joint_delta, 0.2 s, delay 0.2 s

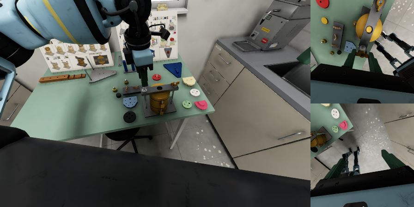R joints 11 136 35 105 137 -91 35, 395 -309 1233, 0 0 -100, 0 -100 0, 110. L joints 127 28 -86 102 -76 97 12, 459 96 1081, 0 0 -100, -90 -44 0, 37. Torso joints 436. Base. Head 8 54. Camera 170 10 1338, 58 8 -81, 14 -99 0

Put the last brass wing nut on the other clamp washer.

R499500500500500500500500 L490502496506490491502491 B500500500 E499500
